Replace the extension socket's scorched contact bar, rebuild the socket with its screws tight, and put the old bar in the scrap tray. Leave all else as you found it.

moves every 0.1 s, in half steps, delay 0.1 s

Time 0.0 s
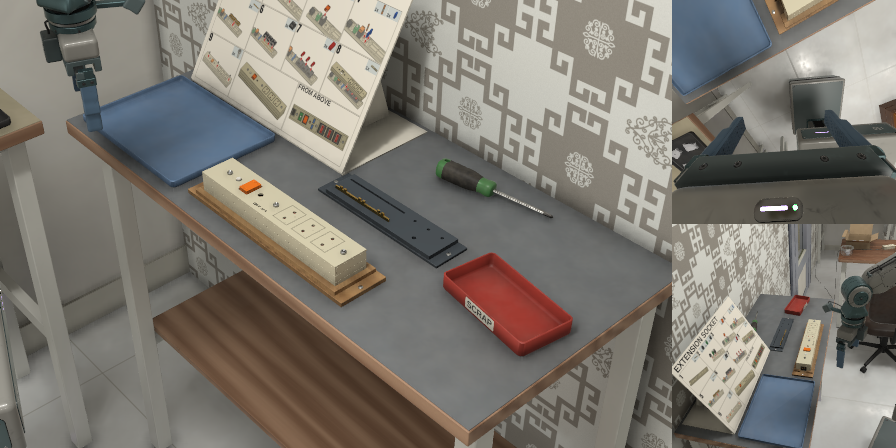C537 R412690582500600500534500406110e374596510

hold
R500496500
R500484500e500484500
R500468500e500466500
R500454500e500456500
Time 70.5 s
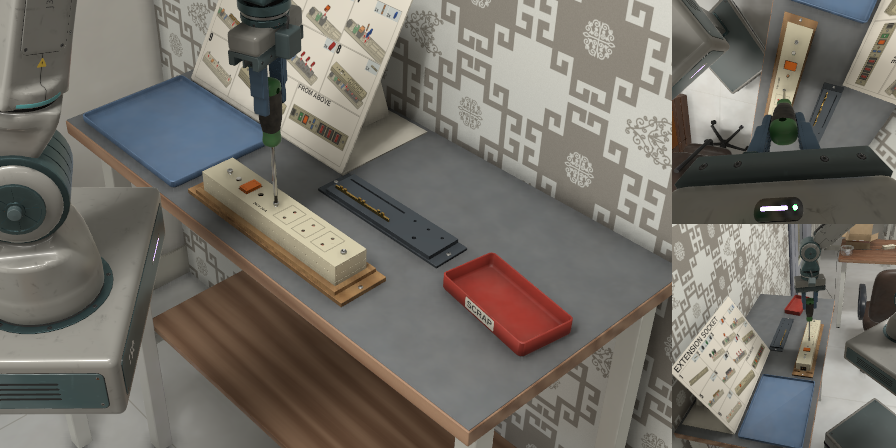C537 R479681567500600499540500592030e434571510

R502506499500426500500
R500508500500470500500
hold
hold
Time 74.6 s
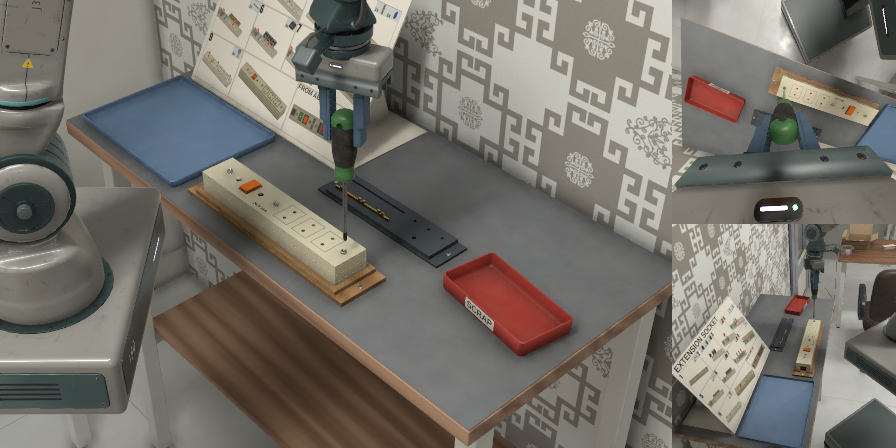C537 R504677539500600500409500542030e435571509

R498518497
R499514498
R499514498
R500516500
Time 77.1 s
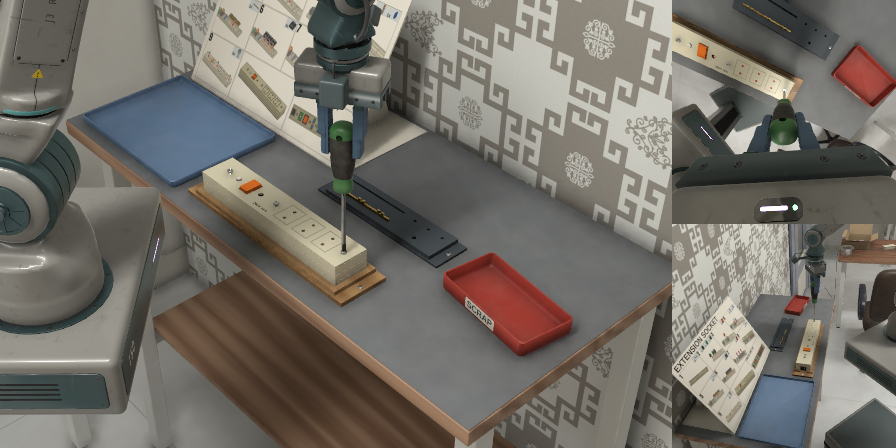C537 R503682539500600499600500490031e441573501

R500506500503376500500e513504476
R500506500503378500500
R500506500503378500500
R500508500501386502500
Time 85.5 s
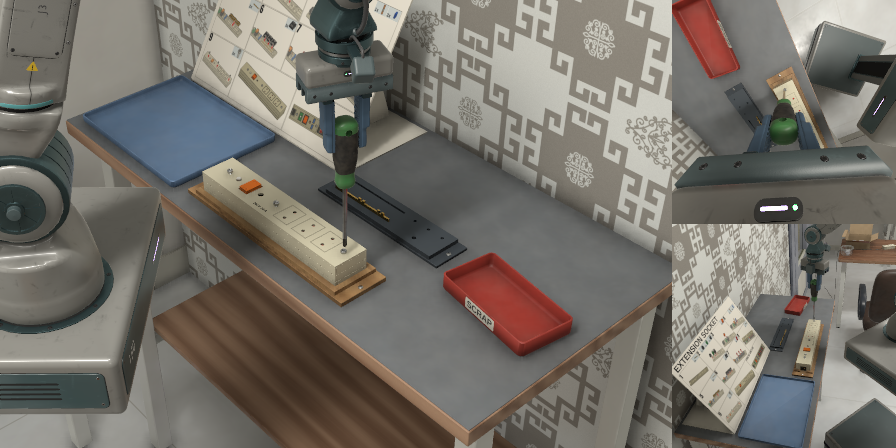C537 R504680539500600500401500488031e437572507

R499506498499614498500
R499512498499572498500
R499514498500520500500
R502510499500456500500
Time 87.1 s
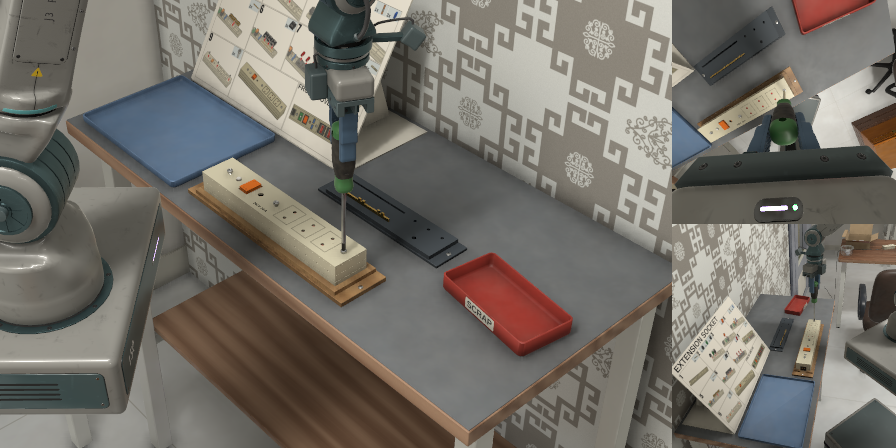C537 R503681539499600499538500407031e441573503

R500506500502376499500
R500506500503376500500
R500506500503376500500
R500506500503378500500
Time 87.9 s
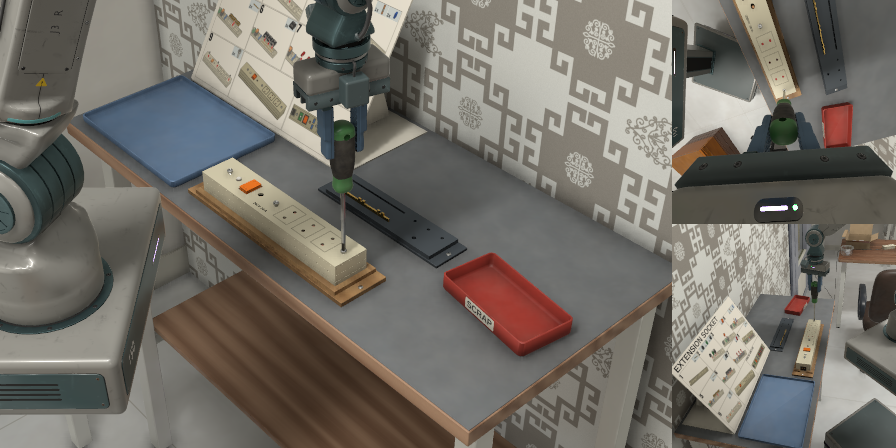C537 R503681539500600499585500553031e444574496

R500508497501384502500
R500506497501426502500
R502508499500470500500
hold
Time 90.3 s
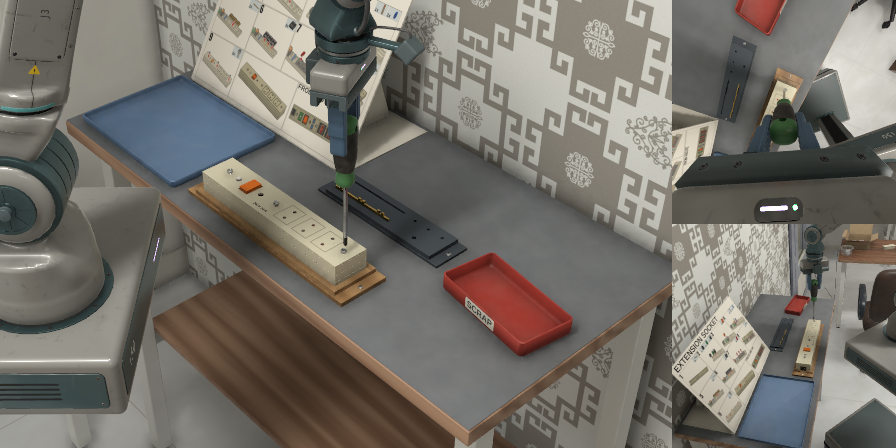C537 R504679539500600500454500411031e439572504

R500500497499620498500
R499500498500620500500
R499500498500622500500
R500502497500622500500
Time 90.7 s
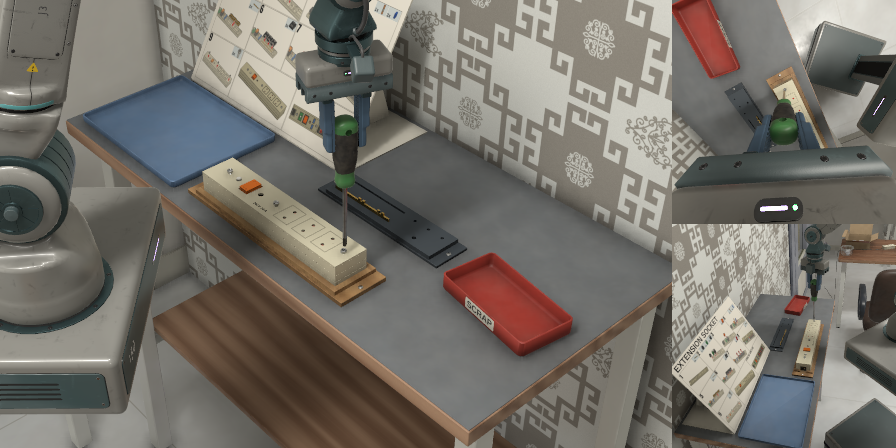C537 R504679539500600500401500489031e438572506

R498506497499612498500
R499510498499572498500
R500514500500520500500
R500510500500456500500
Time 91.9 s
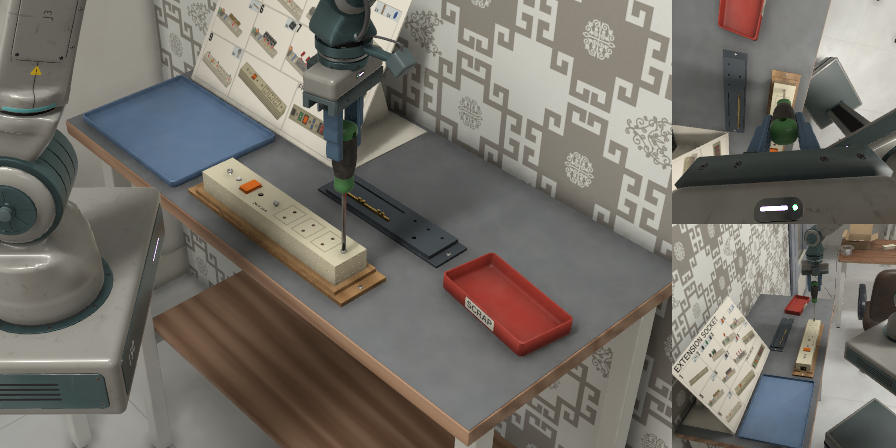C537 R504681539499600500453499412031e440573504

R501506502502376499500e509502481
R501506502502376499500
R501506502502378499500
R501506502502378499500
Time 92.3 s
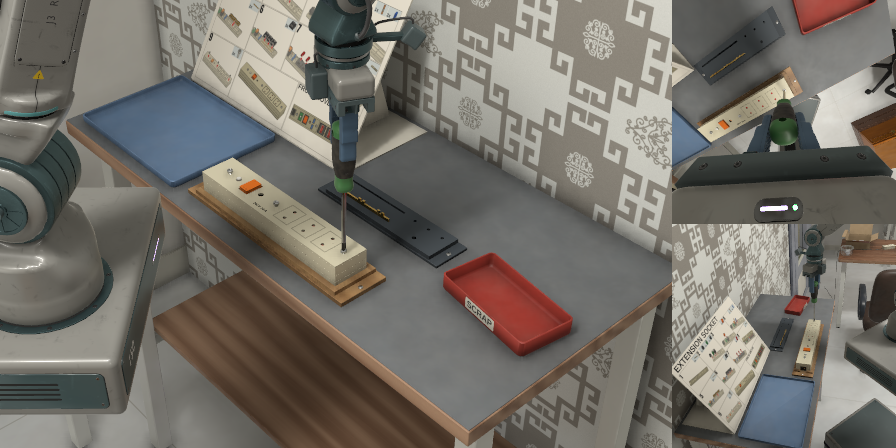C537 R504681539499600499538500408031e442573501

R501506502502376499500
R500506500503376500500
R500506500503376500500e510504476
R500506500503376500500
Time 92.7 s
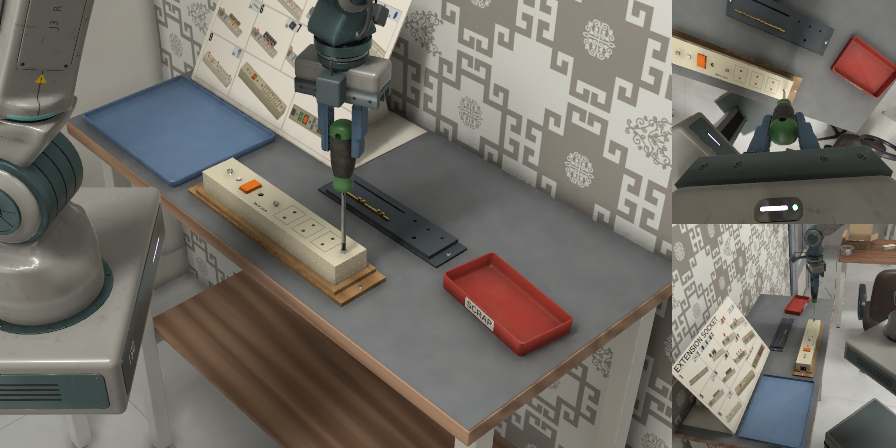C537 R503681539499600499598500480031e443574497

R500506500503378500500
R500506497503378500500
R499506498503376500500e521510463
R502506499501376502500
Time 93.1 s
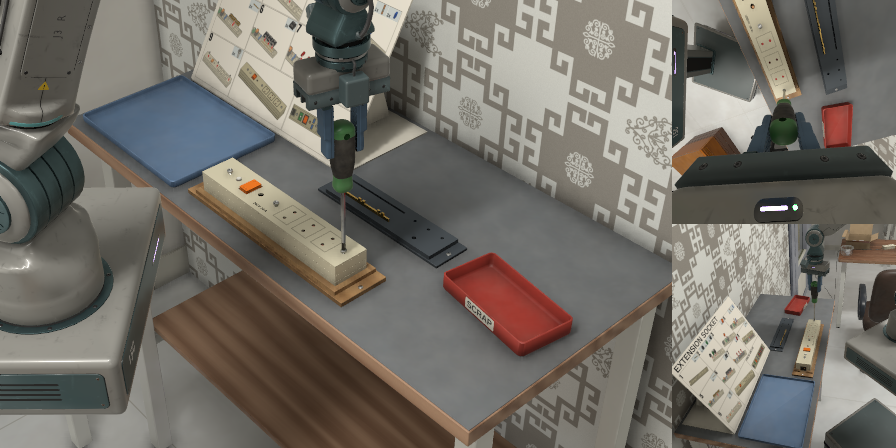C537 R503681539500600499578500562031e446575492

R502506499501384502500
R502506499501426502500
R500506497500470500500
hold
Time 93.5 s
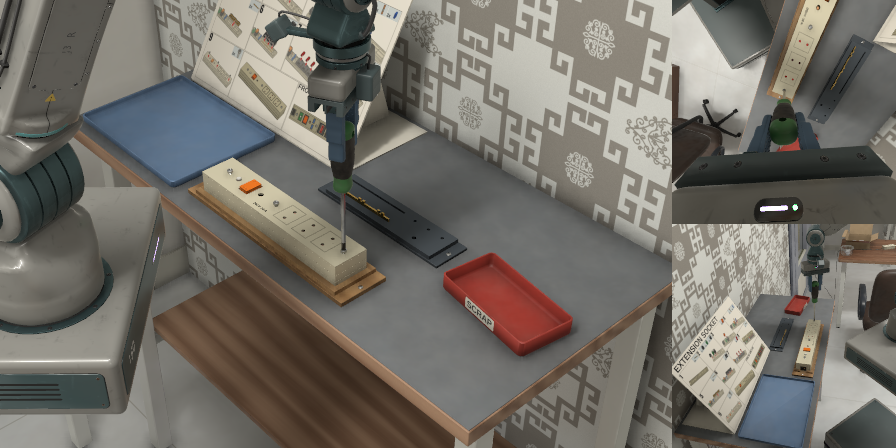C537 R503681539500600500536500593031e449577487

R500506500500498500500
R500504500
R500496500
R500486500500506500500
R498486501500548500500
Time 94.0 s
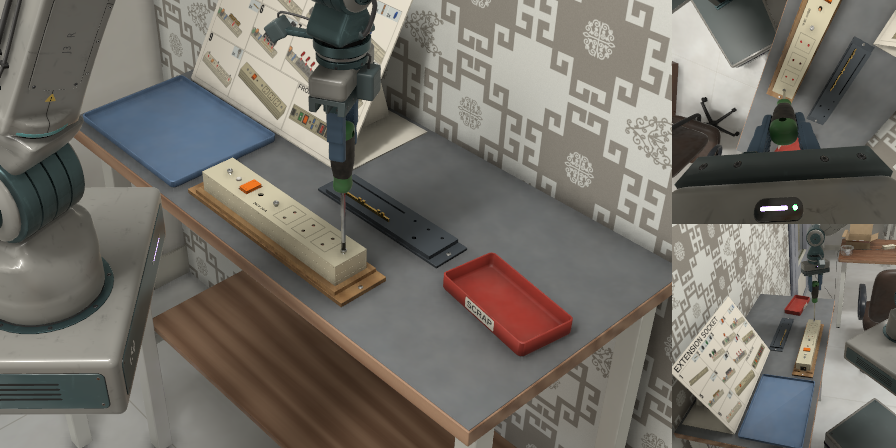C537 R503680539500600500536500593031e448577487

R498492501500592500500
R500498503500616500500
R501500502499620498500
R501500502499620498500
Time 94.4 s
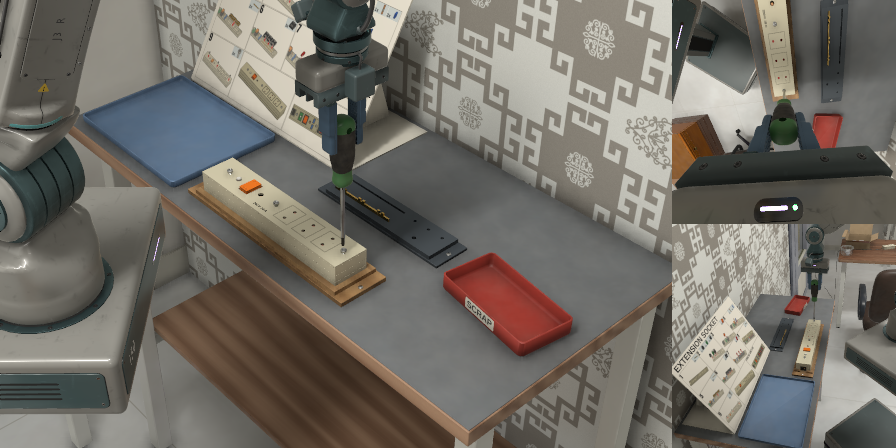C537 R503679539500600500590500544031e444574493

R500498503499620498500
R500498503502620499500
R500500500502620499500
R502500499500620500500
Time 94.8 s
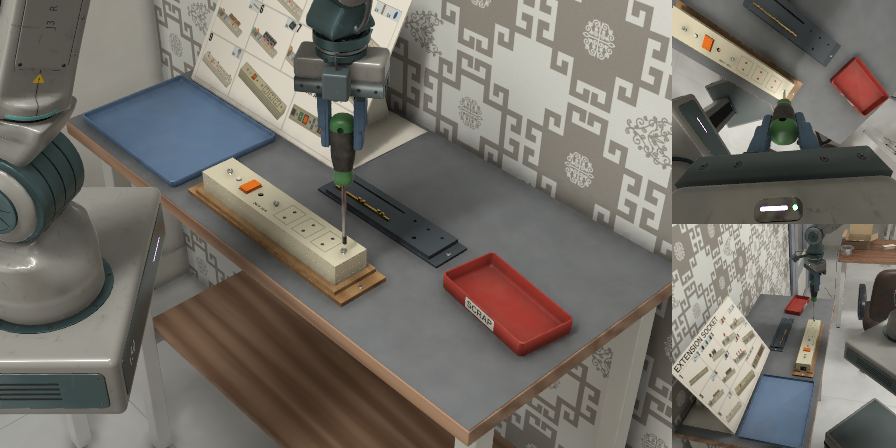C537 R503679539500600500592500460031e441573498

R503500500500620500500
R503498500500620500500
R500498500500620500500
R500498500500622500500
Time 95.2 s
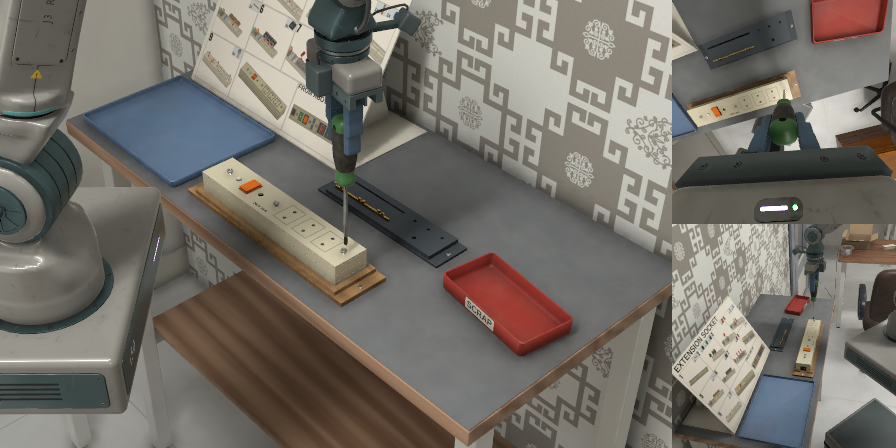C537 R504679539500600500539500408031e440573501

R502500499500622500500
R502500499500620500500
R500500497500620500500
R499500498499620498500
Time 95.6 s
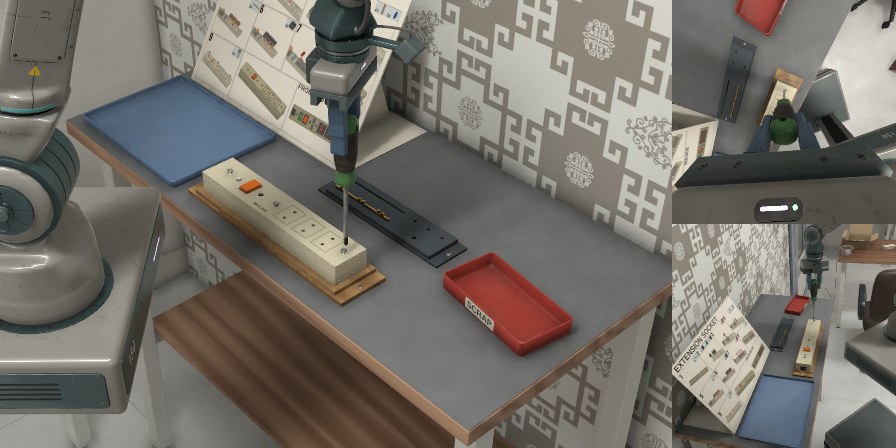C537 R504679539500600500445500417031e439572504

R499500498499620498500
R502498499500620500500
R500500497502622499500
R499502498500622500500
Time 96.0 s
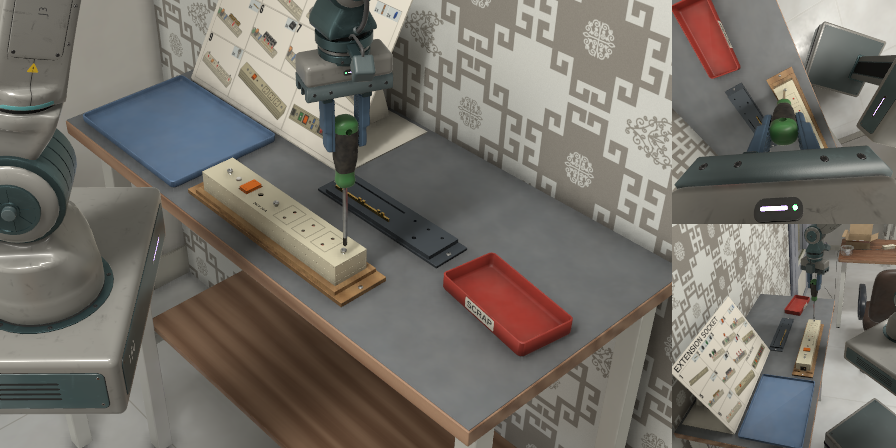C537 R504679539500600500403500477031e438572505

R497506500500612500500
R499510498500572500500
R499514498500520500500
R500510500500456500500e511504492
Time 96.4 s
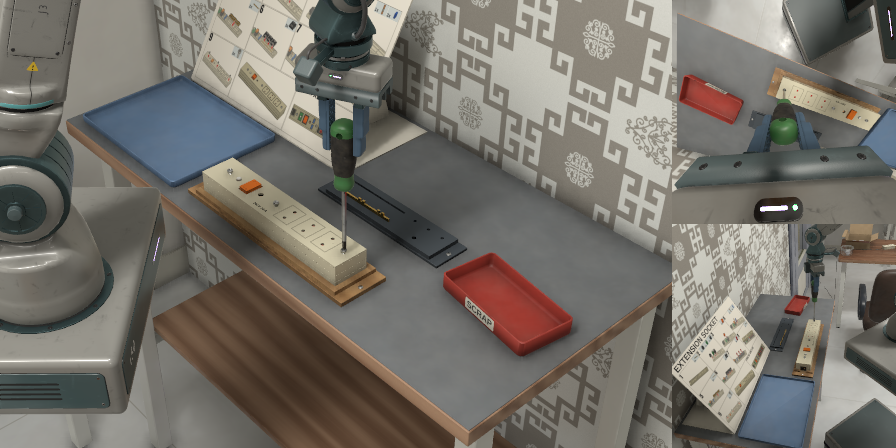C537 R504681538500600500408500539031e438572507

R502506503499408498500
R504504502500384500500
R503504500500378500500
R503504500502378499500
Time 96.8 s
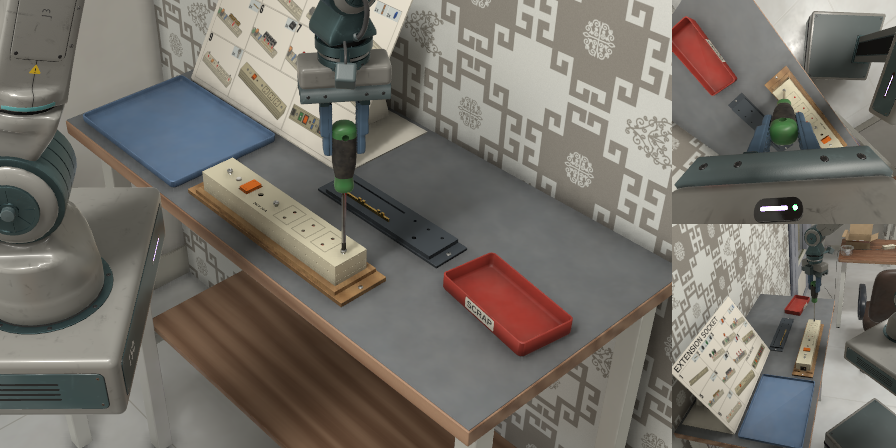C537 R504681539499600500402499478031e439573505

R501504502502376499500
R501504502502376499500
R502506503502378499500
R501506502502378499500e509502481
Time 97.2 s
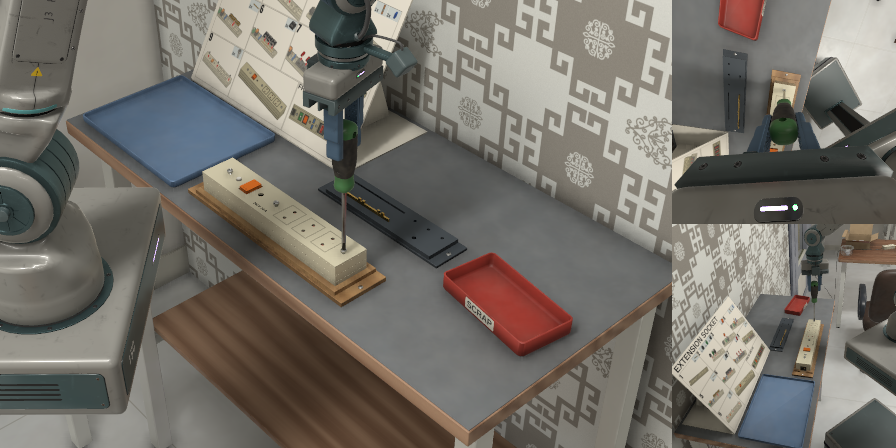C537 R504681539499600499454499411031e440573504

R501506502502376499500
R501506502502376499500
R501506502502376499500
R501506502502376499500
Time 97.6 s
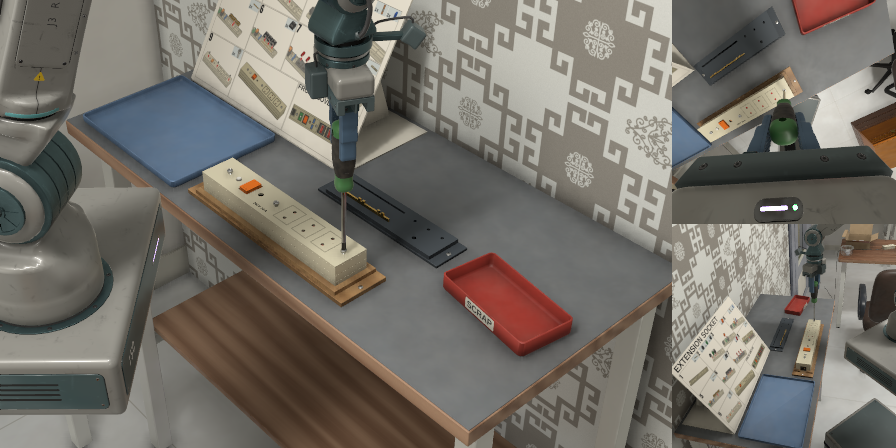C537 R503681539499600499548499412031e442573500

R500506500503376500500
R500506500503378500500e511504475
R500506500503378500500
R500506500503376500500
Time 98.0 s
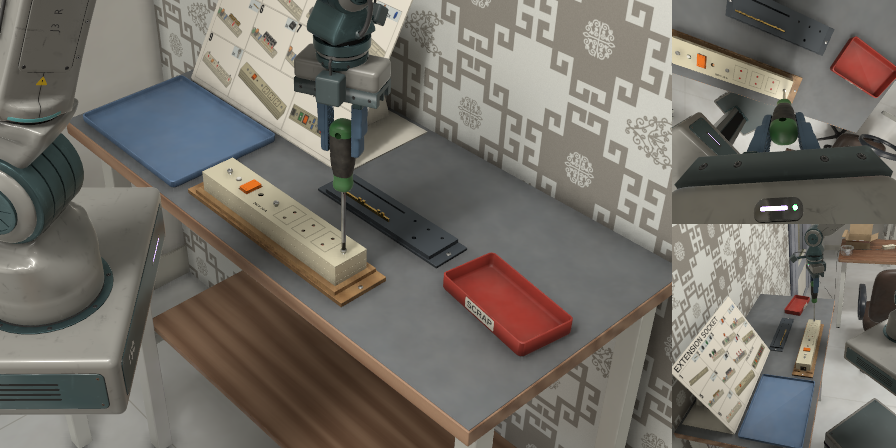C537 R503681539500600499595500469031e444574497

R500506500503376500500
R500506500503378500500e522512462
R502506499501378502500
R502506496501376502500
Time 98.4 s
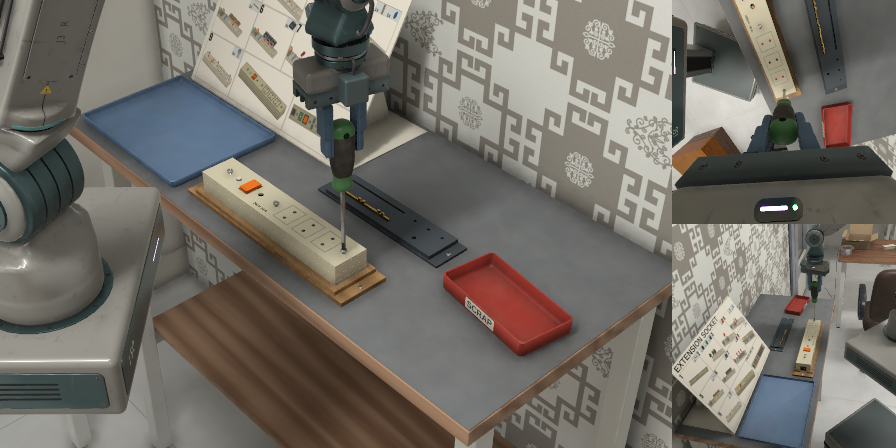C537 R503681539500600499579500562031e448576489

R502506496501384502500
R500506497501426502500
R502506499500470500500
R500506500500492500500
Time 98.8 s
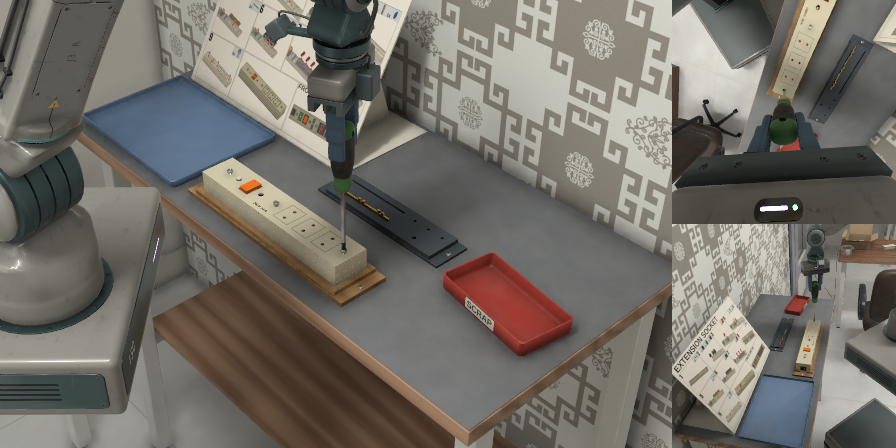C537 R503681539500600500536500593031e451578483

hold
hold
R500496500
R503484500
R510470507499502498500
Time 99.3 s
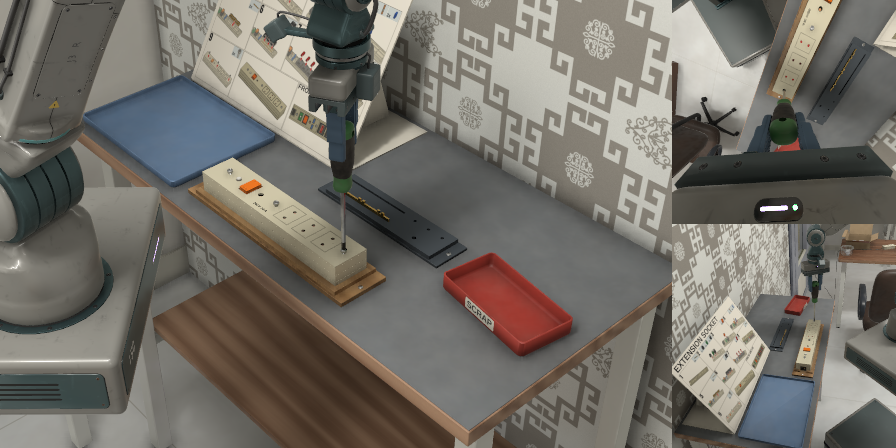C537 R503680539500600500534500594031e450578483

R524466517498504494500
R549480539495506489500
R573498554494510485500
R585510565494512482500
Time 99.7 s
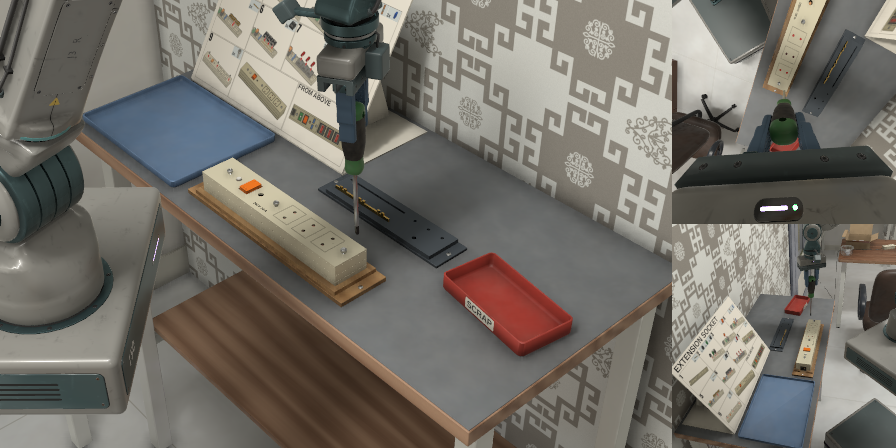C537 R509675542504600498537500593031e452579486

R588512565493512480500
R587512564493512480500
R587512564492512481500
R587512564492512481500
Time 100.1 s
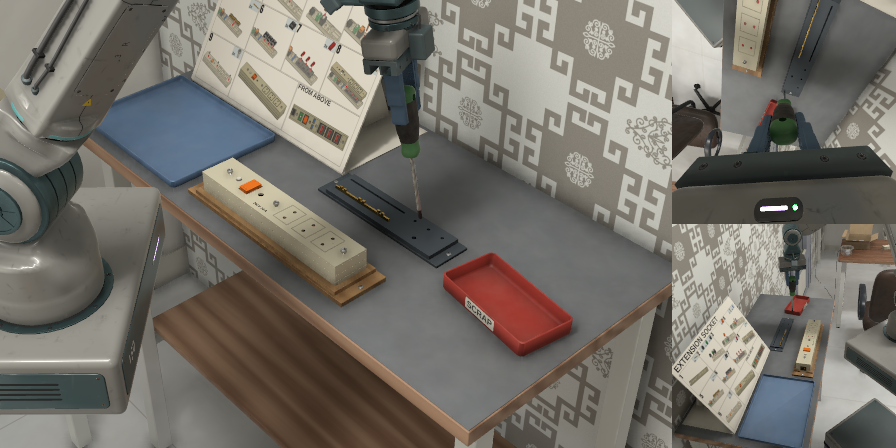C537 R527678555516598492545501589031e467586497

R585512565492512481500
R587512564492512481500e554560572
R587512564492510481500
R587512564490512483500
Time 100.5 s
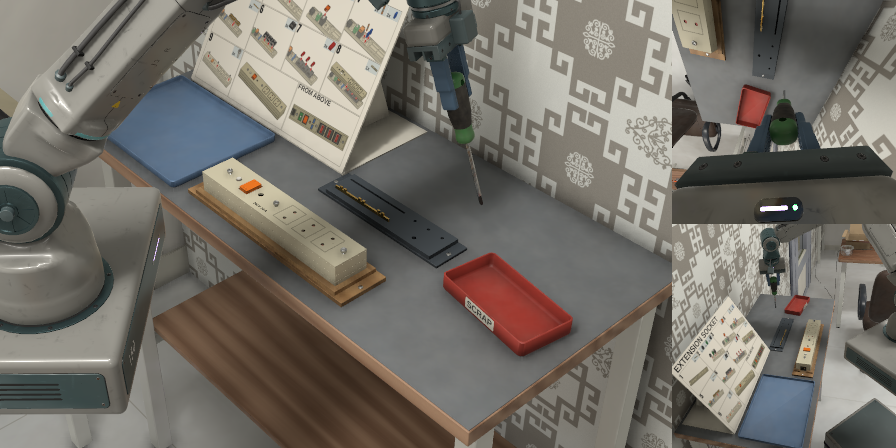C537 R547681570527594482553501585031e482600515

R584514563490512483500
R573534554491510484500
R558556540494508487500
R534562520
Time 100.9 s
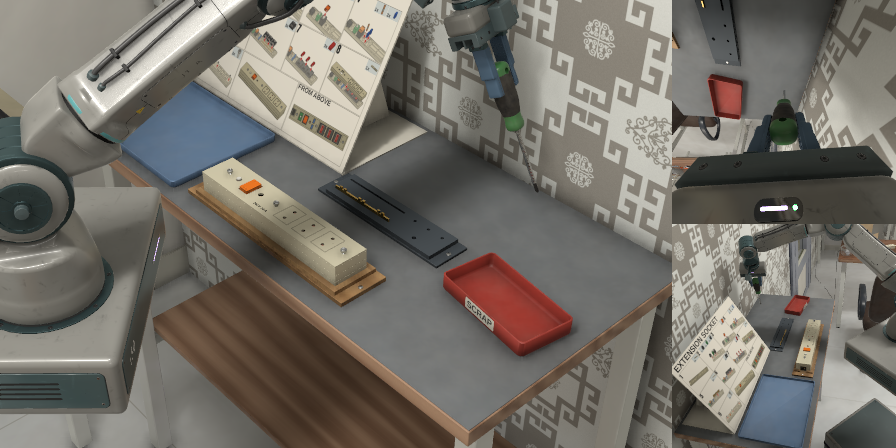C537 R562685581535590474559500581031e487613529

R513558508
R502542499
R500530497
R502514499
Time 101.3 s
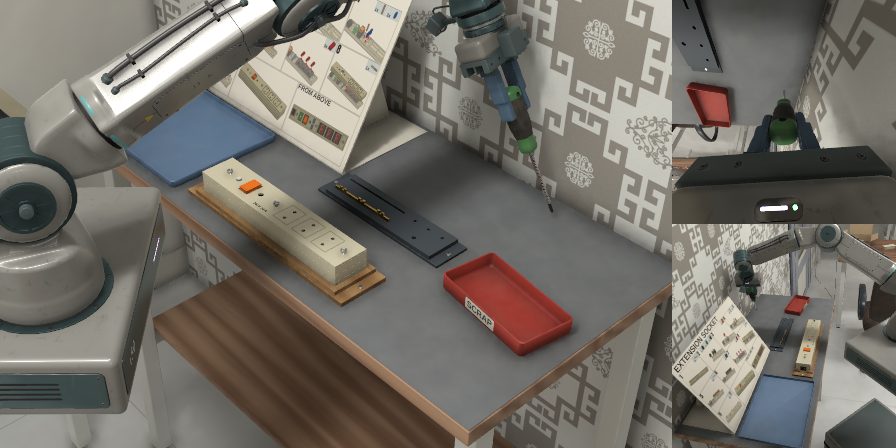C537 R566698584537589472561500580031e490622535

hold
hold
hold
R485510510502500503507
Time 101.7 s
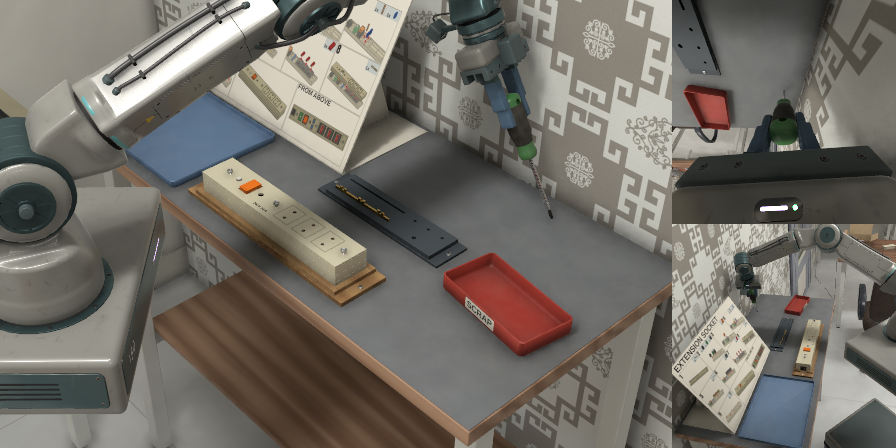C537 R566699583537589472561500580031e490622535

R472522520507500510500
R464530525509500513500
R465532523510500515507
R468536520510500515500
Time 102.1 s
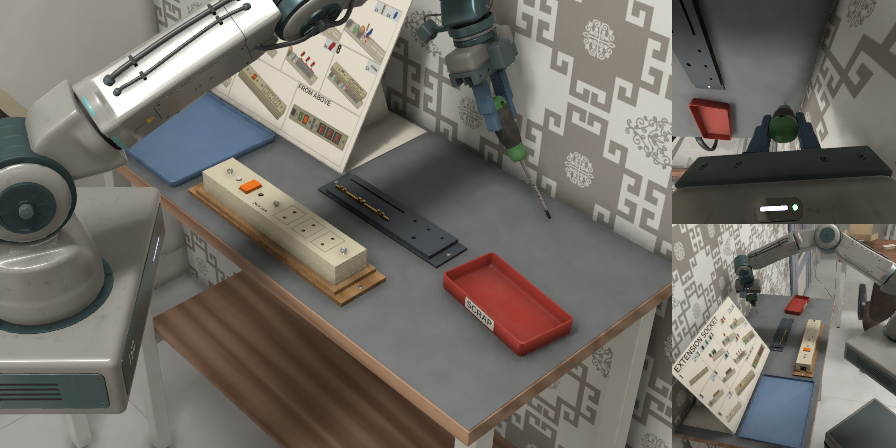C537 R560704588531592477561500580032e491623535

R471536521510500515500e514522492
R472540520509500516500
R474538518510500515500
R476540517510500515500
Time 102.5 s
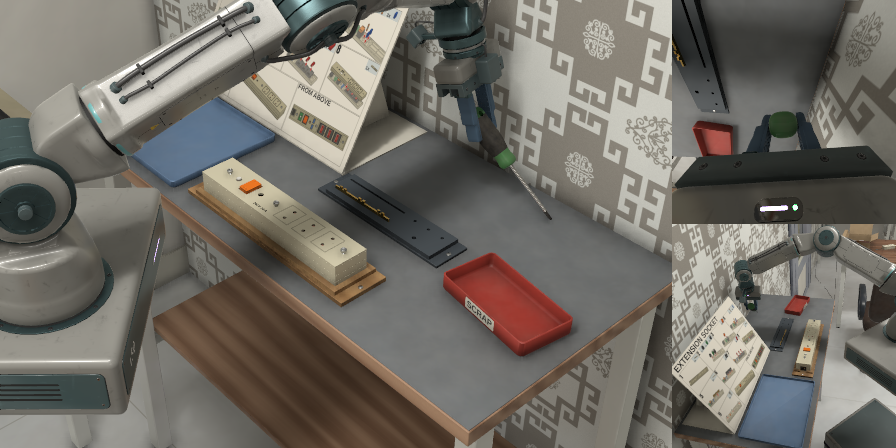C537 R555711592523596482561500580032e492626534

R477540516509500513500
R480544514509500513500
R482544513512500514500
R484546512512500514500
